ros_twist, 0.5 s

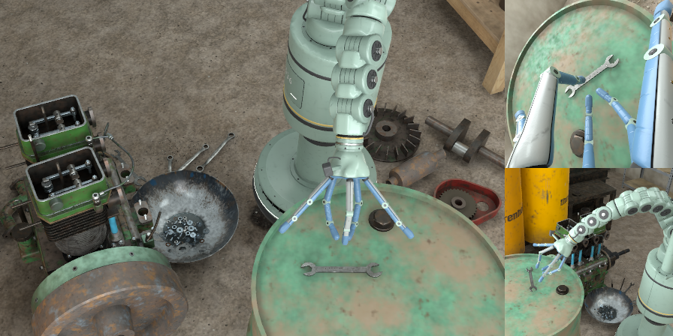R 313 639 926, 27 62 -74, -29 -67 -68, 31, tips 0 -21 191, 138 -45 166, 13 18 191, -13 18 191, -136 -44 168. Camera 847 1316 2221, -25 -56 -79, -93 37 3

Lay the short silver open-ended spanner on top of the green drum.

twist: {linear: {x: -0.018, y: -0.041, z: 0.077}, angular: {x: 0.00, y: 0.00, z: 0.00}}
gripper: {position: 0.031}
thumb: {thumb_x: 0.000, thumb_y: 0.000, thumb_z: 0.000}
index: {index_x: 0.000, index_y: 0.000, index_z: 0.000}
middle: {middle_x: 0.000, middle_y: 0.000, middle_z: 0.000}
ring: {ring_x: 0.000, ring_y: 0.000, ring_z: 0.000}
little: {little_x: 0.000, little_y: 0.000, little_z: 0.000}
